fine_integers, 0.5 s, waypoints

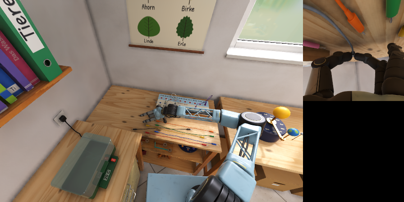R 733 242 33, 44 56 -70, -69 71 14, 4, tips 0 -16 158, 30 104 172, 0 12 160, -30 102 173. Base. Camera 21 207 932, 70 4 -72, 5 -100 0
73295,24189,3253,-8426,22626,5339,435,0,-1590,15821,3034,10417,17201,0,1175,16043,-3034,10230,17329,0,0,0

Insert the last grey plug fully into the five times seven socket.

74012,22195,11189,-12648,20998,1309,0,0,-122,14885,3034,9983,17477,0,-1128,14505,-3034,10026,17434,7,0,4
